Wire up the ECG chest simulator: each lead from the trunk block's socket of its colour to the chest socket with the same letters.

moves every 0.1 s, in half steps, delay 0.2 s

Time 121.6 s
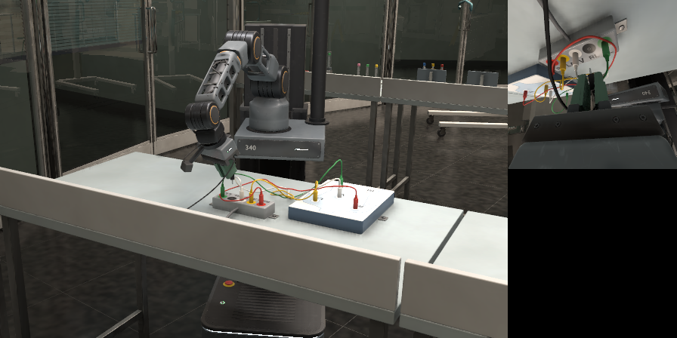C517 R484626639531588536424500566011e491545694

R500520498
R500510500500500500500
hold
R500500500
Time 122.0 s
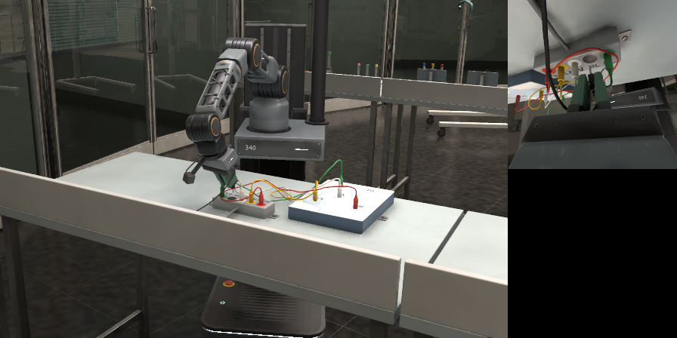C517 R485633639532587538423500563011e491550692

hold
hold
hold
R498504500
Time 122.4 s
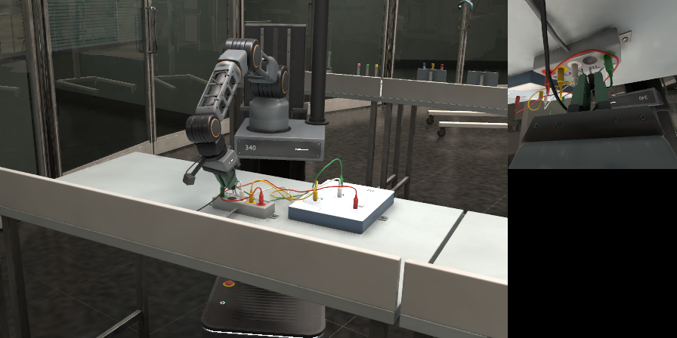C517 R485633639532587539423500563011e491550692

R498508500
R498510500
R498512500
R498512500
